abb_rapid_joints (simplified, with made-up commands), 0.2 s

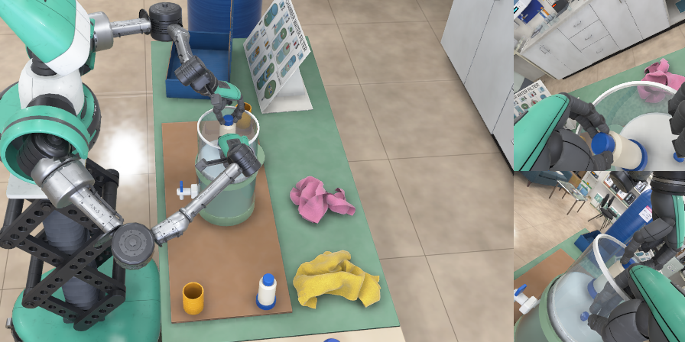R joints 58 45 -51 96 111 -74 -59, 450 -73 281, -1 28 -96, -15 95 28, 0, tips 16 40 123, 20 54 124, 5 49 124, -13 50 121, -27 62 109. L joints 87 27 -77 112 51 -111 98, 463 45 329, 0 1 -100, -90 -43 0, 21, tips 15 -30 124, 24 -64 125, 6 -67 125, -10 -43 56, -22 -42 51. Torso joints 318. Base. Camera 347 -1291 1536, 11 68 -72, 99 -10 5
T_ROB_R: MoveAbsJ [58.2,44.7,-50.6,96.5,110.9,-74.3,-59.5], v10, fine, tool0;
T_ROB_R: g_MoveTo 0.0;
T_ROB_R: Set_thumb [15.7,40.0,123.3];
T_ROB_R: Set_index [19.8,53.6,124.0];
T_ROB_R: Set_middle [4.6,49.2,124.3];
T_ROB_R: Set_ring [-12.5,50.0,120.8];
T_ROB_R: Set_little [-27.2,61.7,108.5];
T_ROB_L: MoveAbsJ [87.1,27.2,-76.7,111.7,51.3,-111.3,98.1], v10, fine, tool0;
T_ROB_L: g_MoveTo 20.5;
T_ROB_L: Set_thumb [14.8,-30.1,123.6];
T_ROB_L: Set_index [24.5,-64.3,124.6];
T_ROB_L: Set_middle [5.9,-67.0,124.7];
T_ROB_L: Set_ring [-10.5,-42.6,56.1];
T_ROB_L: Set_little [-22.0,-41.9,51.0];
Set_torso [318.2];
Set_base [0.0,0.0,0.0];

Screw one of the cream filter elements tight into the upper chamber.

T_ROB_R: MoveAbsJ [57.7,44.8,-50.4,96.5,111.0,-73.9,-60.1], v10, fine, tool0;
T_ROB_R: Set_thumb [11.0,74.1,104.2];
T_ROB_R: Set_index [19.6,33.6,113.2];
T_ROB_R: Set_middle [5.0,40.6,119.1];
T_ROB_R: Set_ring [-10.6,42.6,117.4];
T_ROB_R: Set_little [-26.9,61.7,108.5];
T_ROB_L: MoveAbsJ [87.6,27.6,-78.3,112.0,51.7,-110.1,99.0], v40, fine, tool0;
T_ROB_L: g_MoveTo 5.5;
T_ROB_L: Set_thumb [18.7,-60.2,110.6];
T_ROB_L: Set_index [21.1,-49.0,118.8];
T_ROB_L: Set_middle [5.4,-49.7,117.3];
T_ROB_L: Set_ring [-10.7,-42.9,55.7];
T_ROB_L: Set_little [-21.3,-41.1,51.6];
Set_torso [320.3];
Set_base [0.2,0.1,0.0];
